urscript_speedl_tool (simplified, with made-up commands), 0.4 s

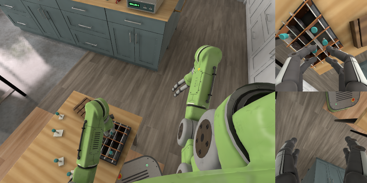R 276 621 398, 0 100 0, -99 0 -14, 126, tips 18 -74 147, 18 74 147, -18 74 147, -18 -74 147. L -162 739 226, 0 100 0, -48 0 87, 24, tips 18 20 147, 18 -20 147, -18 -20 146, -18 20 147. Base. Camera 1594, 0 84 54, 100 0 0

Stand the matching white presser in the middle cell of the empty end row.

right: speedl(in_tool([0.000, 0.000, 0.000, 0.00, 0.00, 0.00]), a=5)
right: rq_move(0)
right: set_thumb([0.000, 0.000, 0.000])
right: set_index([0.000, 0.000, 0.000])
right: set_middle([0.000, 0.000, 0.000])
right: set_ring([0.000, 0.000, 0.000])
left: speedl(in_tool([0.168, 0.189, -0.014, 0.00, 0.00, 0.00]), a=5)
left: rq_move(206)
left: set_thumb([0.000, 0.000, 0.000])
left: set_index([0.000, 0.000, 0.000])
left: set_middle([0.000, 0.000, 0.000])
left: set_ring([0.000, 0.000, 0.000])
set_base([0.000, 0.000, 0.000])
